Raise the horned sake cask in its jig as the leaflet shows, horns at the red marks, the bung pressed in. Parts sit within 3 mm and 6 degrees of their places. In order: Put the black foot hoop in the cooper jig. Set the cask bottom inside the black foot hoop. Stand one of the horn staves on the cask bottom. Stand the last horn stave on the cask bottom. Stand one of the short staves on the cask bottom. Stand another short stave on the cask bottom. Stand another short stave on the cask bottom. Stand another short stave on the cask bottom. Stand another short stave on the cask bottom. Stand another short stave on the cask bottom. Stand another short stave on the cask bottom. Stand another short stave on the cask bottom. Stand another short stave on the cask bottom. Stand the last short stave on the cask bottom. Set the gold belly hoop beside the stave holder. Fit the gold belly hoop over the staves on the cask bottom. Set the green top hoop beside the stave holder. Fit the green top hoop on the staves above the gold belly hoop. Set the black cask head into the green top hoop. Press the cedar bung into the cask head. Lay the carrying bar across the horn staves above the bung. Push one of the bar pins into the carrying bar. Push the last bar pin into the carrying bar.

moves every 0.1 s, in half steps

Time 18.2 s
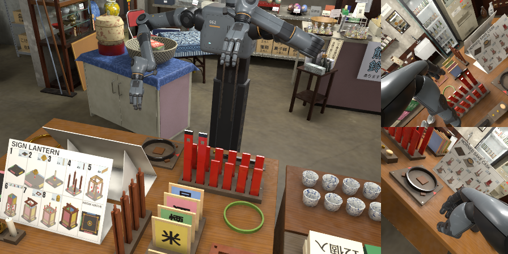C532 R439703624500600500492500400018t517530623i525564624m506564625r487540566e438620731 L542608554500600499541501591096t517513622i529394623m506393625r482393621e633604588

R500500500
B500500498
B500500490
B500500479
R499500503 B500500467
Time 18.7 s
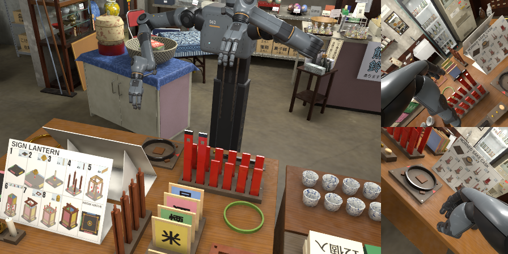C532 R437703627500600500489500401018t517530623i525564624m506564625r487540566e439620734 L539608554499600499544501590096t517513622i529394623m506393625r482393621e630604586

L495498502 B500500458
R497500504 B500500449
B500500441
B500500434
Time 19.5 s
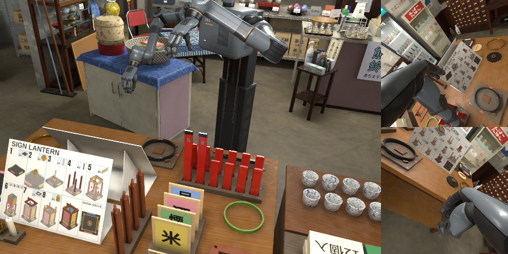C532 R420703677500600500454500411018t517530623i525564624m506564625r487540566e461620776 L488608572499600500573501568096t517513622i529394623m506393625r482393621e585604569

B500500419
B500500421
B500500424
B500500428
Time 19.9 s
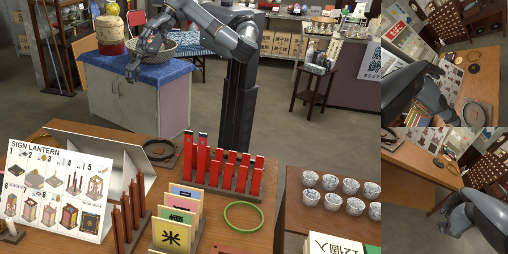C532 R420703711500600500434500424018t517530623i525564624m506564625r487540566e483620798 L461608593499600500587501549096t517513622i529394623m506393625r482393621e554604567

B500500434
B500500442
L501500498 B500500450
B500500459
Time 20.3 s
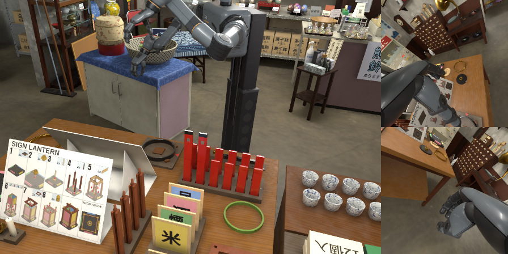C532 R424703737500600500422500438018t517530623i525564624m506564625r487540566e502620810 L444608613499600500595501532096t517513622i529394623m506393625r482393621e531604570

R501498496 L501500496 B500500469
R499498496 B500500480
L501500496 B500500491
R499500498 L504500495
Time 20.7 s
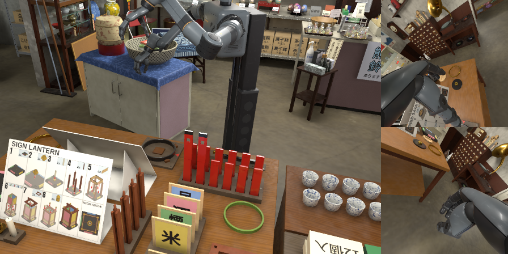C532 R427703745500600500418500443018t517530623i525564624m506564625r487540566e510620814 L439608621499600500597501526096t517513622i529394623m506393625r482393621e522604572

L503500497
R501500498
hold
hold
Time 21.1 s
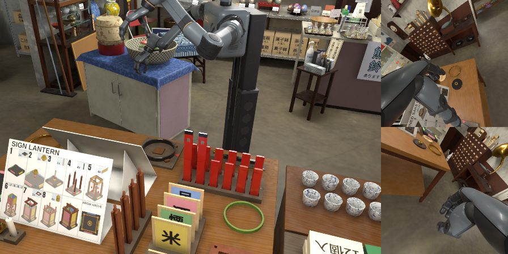C532 R427703745500600500418500443018t517530623i525564624m506564625r487540566e510620814 L439608620499600500597501526096t517513622i529394623m506393625r482393621e523604572

hold
B504500500
B514500500
B528500500
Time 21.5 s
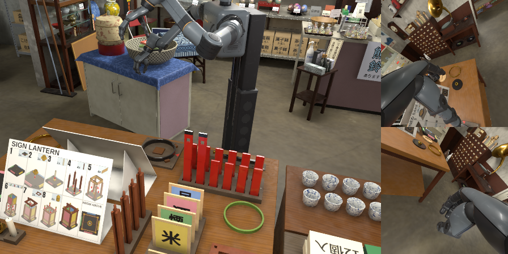C532 R426702744500600500418500443018t517530623i525564624m506564625r487540566e507620813 L438607620499600500597501526096t517513622i529394623m506393625r482393621e521604571

B540500501
B550500501
B557500501
B561500501
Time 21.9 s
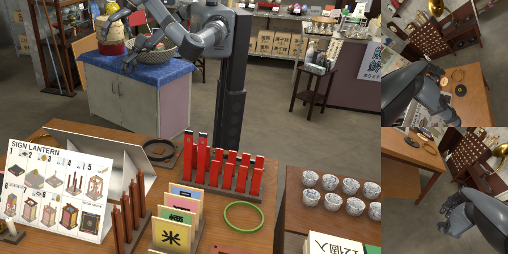C532 R405703739500600500418500443018t517530623i525564624m506564625r487540566e487620808 L417608614499600500597501526096t517513622i529394623m506393625r482393621e501604566

B563500502
B561500502
B556500502
B549500501
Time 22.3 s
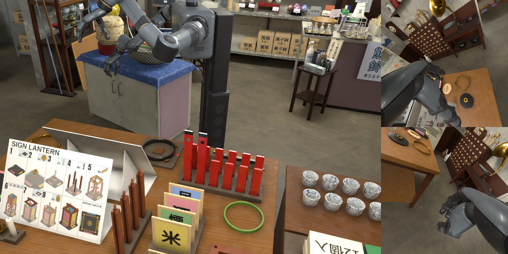C532 R379703731500600500418500442018t517530623i525564624m506564625r487540566e462620800 L392608607499600500596501526096t517513622i529394623m506393625r482393621e476604559

B540500501
B529500501
B516500500
B504500501
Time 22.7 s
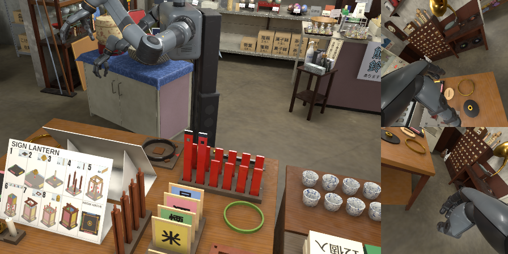C532 R366703727501600500418501442018t517530623i525564624m506564625r487540566e448620797 L378609603500600500596500527096t517513622i529394623m506393625r482393621e464604555

B499500506
B499500514
B500500522
R495502496 L496504494 B500500529
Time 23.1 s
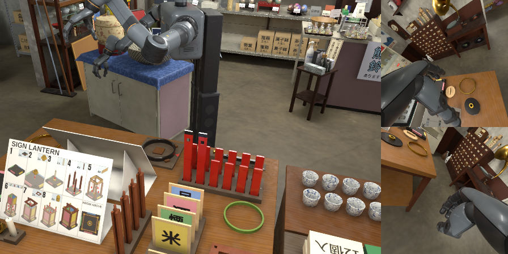C532 R366702723500600500421500439018t517530623i525564624m506564625r487540566e445620795 L383608600499600499595501530096t517513622i529394623m506393625r482393621e469604554

R496502494 B500500536
B500500543
B500500548
L504498500 B500500554
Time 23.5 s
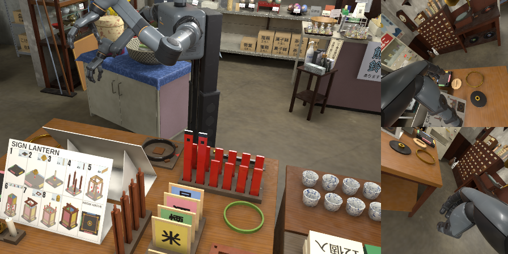C532 R361703705500600500429500430018t517530623i525564624m506564625r487540566e431621787 L394608585499600500591501542096t517513622i529394623m506393625r482393621e485604551

B500500559
L499500497 B500500565
R499500497 B500500569
B500500573
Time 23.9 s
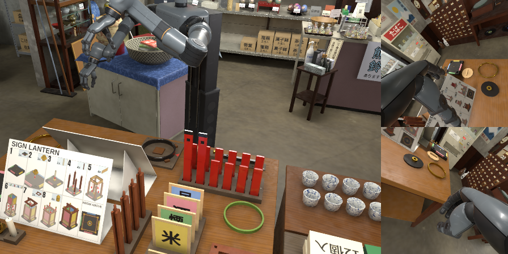C532 R359703678500600500443500418018t517530623i525564624m506564625r487540566e412621772 L414608566499600499581501558096t517513622i529394623m506393625r482393621e510604550

B500500577
B500500580
L503500500 B500500582
B500500584
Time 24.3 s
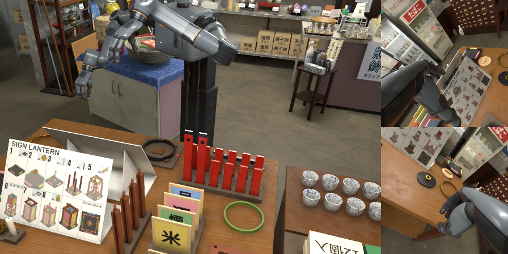C532 R363703645500600500464500407018t517530623i525564624m506564625r487540566e393621748 L443608549499600499565501576096t517513622i529394623m506393625r482393621e540604556

R499500498 B500500585
B500500586
B500500585
B500500584
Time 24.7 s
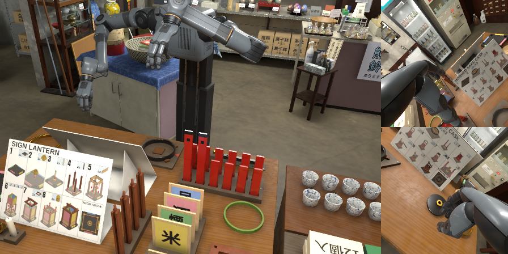C532 R377703610500600500489500401018t517530623i525564624m506564625r487540566e379621718 L479608538500600499544501590096t517513622i529394623m506393625r482393621e570604570

B500500583
B500500581
R501500502 B500500578
B500500574
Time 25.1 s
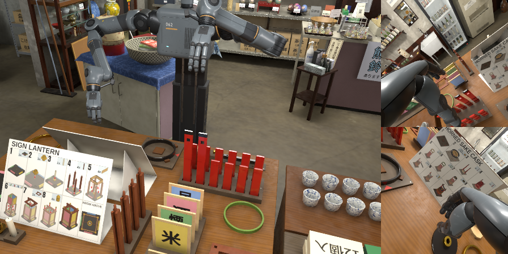C532 R397703583500600500513500401018t517530623i525564624m506564625r487540566e374621687 L514608537500600499521501598096t517513622i529394623m506393625r482393621e595604590

B500500570
B500500565
B500500560
L498500500 B500500554
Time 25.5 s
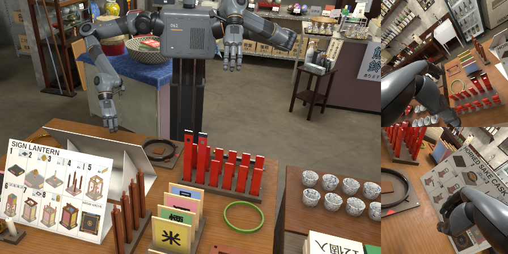C532 R419703564500600500533500405018t517530623i525564624m506564625r487540566e375621662 L542608542500600499501501600096t517513622i529394623m506393625r482393621e611604610

B500500549
R498500502 B500500543
L498498500 B500500536
B500500529
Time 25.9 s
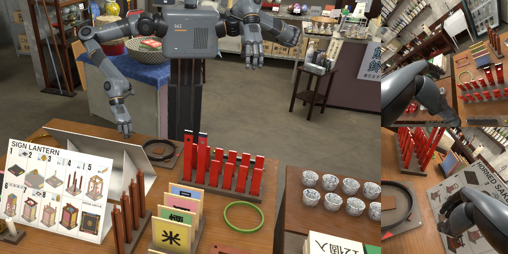C532 R435703554500600500545500411018t517530623i525564624m506564625r487540566e378621645 L560608549500600499488501599096t517513622i529394623m506393625r482393621e619604625

B500500522
R498500500 B500500516
R496500501 L496500499 B500500508
hold
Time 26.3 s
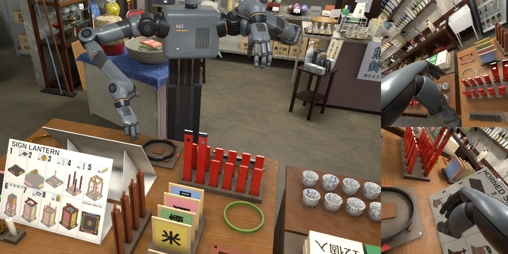C532 R441703551500600500550500413018t517530623i525564624m506564625r487540566e380620639 L566608552500600499483501599096t517513622i529394623m506393625r482393621e622604631

hold
hold
hold
hold
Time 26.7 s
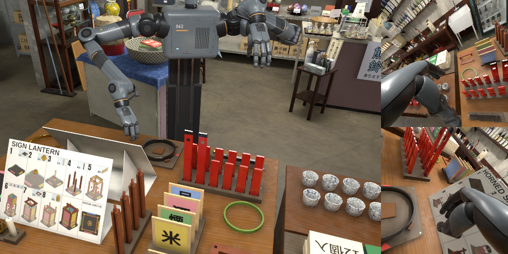C532 R441703551500600500549500413018t517530623i525564624m506564625r487540566e380620639 L566608551500600499483501599096t517513622i529394623m506393625r482393621e622604631

E498501
E481511
E452527
E419546
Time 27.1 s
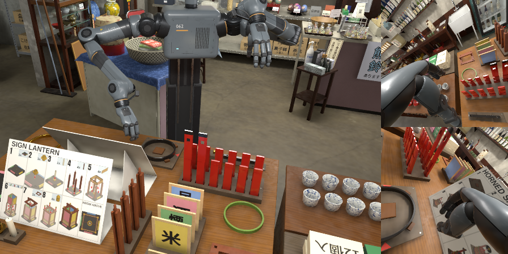C532 R441703551500600500549500413018t517530623i525564624m506564625r487540566e380620640 L566608551500600499483501599096t517513622i529394623m506393625r482393621e622604630

E399557
E397558
E417547
E449529
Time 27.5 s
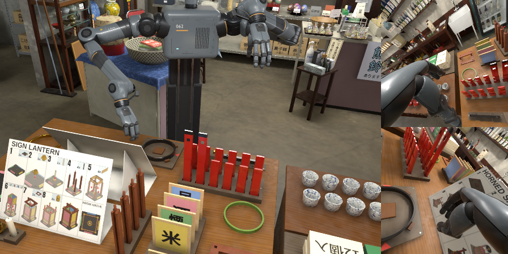C532 R441703551500600500549500413018t517530623i525564624m506564625r487540566e380620640 L566608551500600499483501599096t517513622i529394623m506393625r482393621e622604630

hold
hold
hold
hold
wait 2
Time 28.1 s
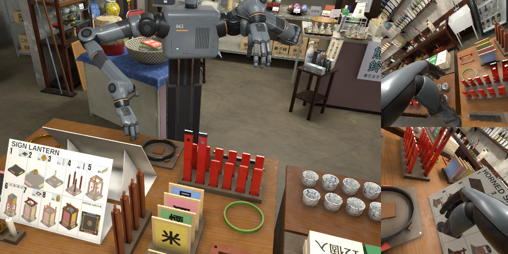C532 R441703551500600500549500413018t517530623i525564624m506564625r487540566e380620640 L566608551500600499483501599096t517513622i529394623m506393625r482393621e622604631

R482494498502508499500t500495500i500504500m500505500
R460486497504516500500t500494500i501506500m500506500
R427472495514524503500
R399462490523530504500
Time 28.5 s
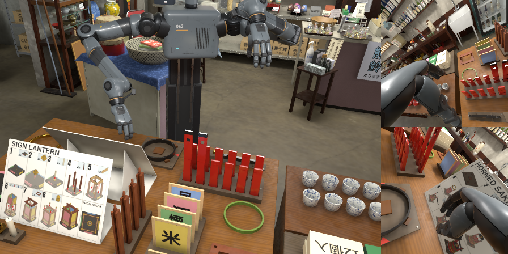C532 R432700551499600505540505408028t517525623i526569624m506569625r487540566e379613640 L566608552500600499483501599096t517513622i529394623m506393625r482393621e622604631

R385456486524530507500
R377456484525530509500
R375456483521528509500
R375458483514526509500
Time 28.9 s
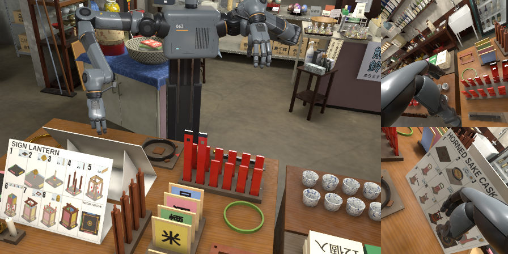C532 R406690548498597522518522404030t517524623i526570624m506570625r487540566e379595637 L566608551500600499483501599096t517513622i529394623m506393625r482393621e622604631

R373462484506526510500
R373466484502524510500
R371472484496518506500
R370478483488512503500
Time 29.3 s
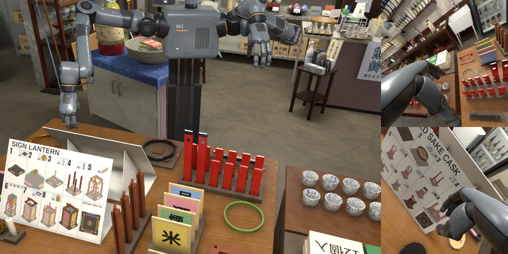C532 R378683545497597524500524403030t517524623i526570624m506570625r487540566e381589636 L566608552500600499483501599096t517513622i529394623m506393625r482393621e622604631

R370484481481510501500
R370492481476512499500
R369504479474514500500
R370516476474516500500
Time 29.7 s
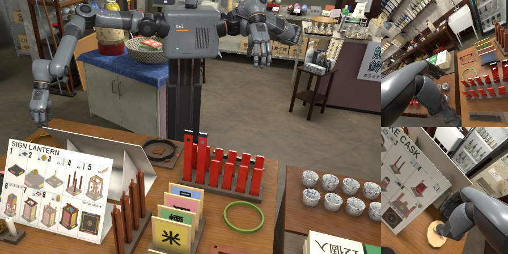C532 R350681540499600508491508401030t517524623i526570624m506570625r487540566e379596637 L566608552500600499483501599096t517513622i529394623m506393625r482393621e622604631

R382532474477514501500
R395546475481510501500
R427544478489506500500
R460536481496502501500
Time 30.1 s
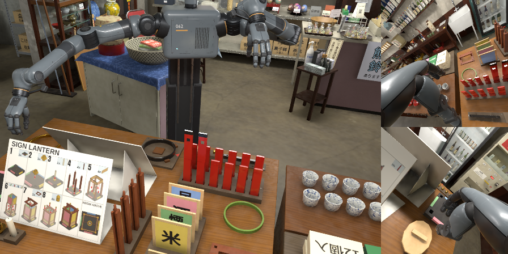C532 R327689535500600495483495402030t517524623i526570624m506570625r487540566e382618629 L565608551500600499483501599096t517513622i529394623m506393625r482393621e622604631

R485518489 L504500500
R499506496
hold
R499498503 L499498503
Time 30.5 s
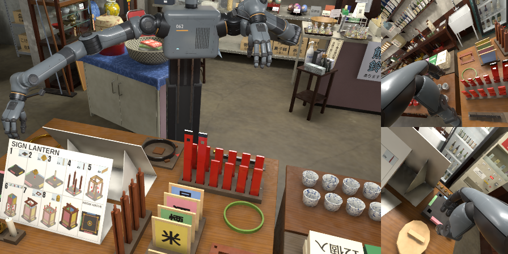C532 R326692533499600495483495402030t517524623i526570624m506570625r487540566e385621623 L566608552500600499483501599096t517513622i529394623m506393625r482393621e622604631

hold
L497502499
R499506498e501504497 L499508498e500506500
R500518500e501516497 L502518499e500518500
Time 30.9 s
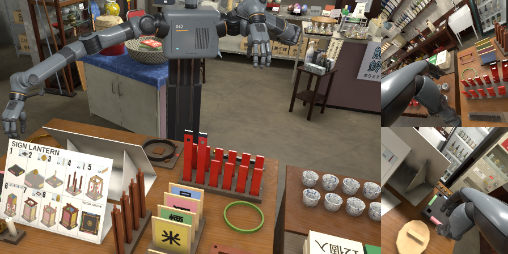C532 R325692534499600495483495402030t517524623i526570624m506570625r487540566e385621623 L566609551500600499483501599096t517513622i529394623m506393625r482393621e622604631

R502530499e500530500 L503530501e500532500
R502542499e502542499 L501542502e500542500
R500552500e504548494 L498552501e501546504
R500550500e504546494 L499550498e501544502
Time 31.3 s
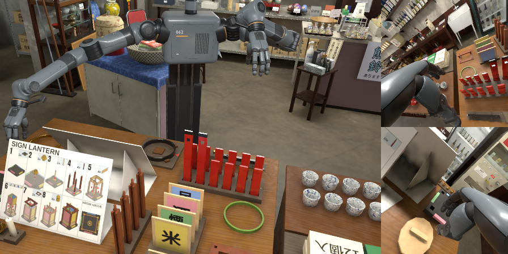C532 R325701534499600495483495402030t517524623i526570624m506570625r487540566e386630623 L566618552500600499483501599096t517513622i529394623m506393625r482393621e622613631

R500540500e501540497 L500540500e500540500
R500532500e500534500 L501534502e500534500
R501532502e498534501 L501532502e500534500
R498532501e498534501 L500532500e500534500
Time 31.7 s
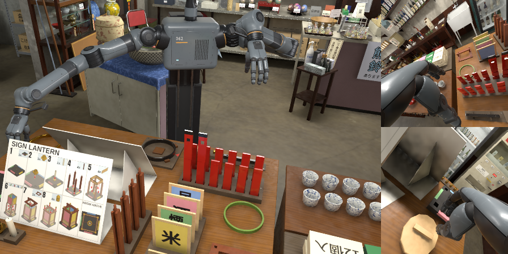C532 R325710533499600495483495402030t517524623i526570624m506570625r487540566e386638622 L566626552500600499483501599096t517513622i529394623m506393625r482393621e622621631

R498540501e500540500 L500540500e500540500
R500542500e500542500 L500542500e500542500
R500538500e500538500 L500538500e500538500
R500536500e500538500 L500536500e500538500
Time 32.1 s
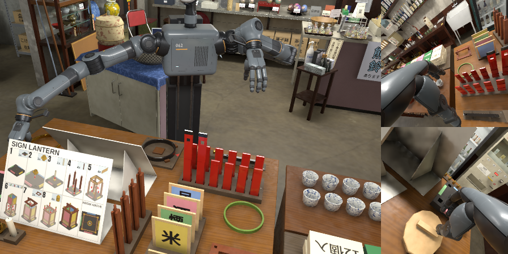C532 R325718533499600495483495402030t517524623i526570624m506570625r487540566e386647622 L566635551500600499483501599096t517513622i529394623m506393625r482393621e622629631

R500538500e500538500 L500538500e500538500
R500538500e499540503 L500538500e500540500
R500532500e496538506 L502534499e499540496
R500522500e496526506 L500522500e499530496
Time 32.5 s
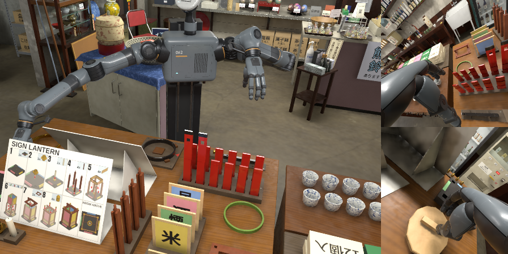C532 R325726533499600495483495402030t517524623i526570624m506570625r487540566e386655623 L566643551500600499483501599096t517513622i529394623m506393625r482393621e622638631

hold
L501500502
hold
R503502501
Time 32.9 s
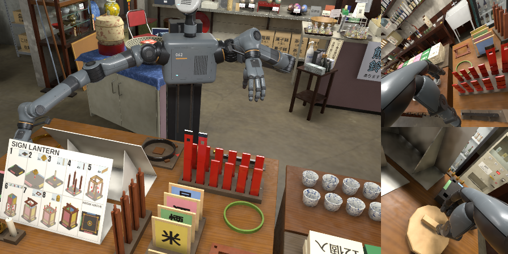C532 R325727534499600495483495402030t517524623i526570624m506570625r487540566e385656623 L566643551500600499483501599096t517513622i529394623m506393625r482393621e622639630

hold
R501502502
R502504506
R506510510500502500500
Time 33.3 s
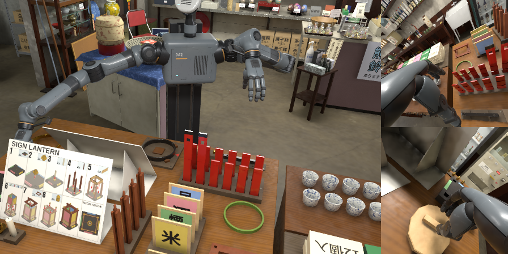C532 R325728534499600495483495402030t517524623i526570624m506570625r487540566e385656624 L566644551500600499483501599096t517513622i529394623m506393625r482393621e622640630

R510518513
R510524513
R505522507
R501516502
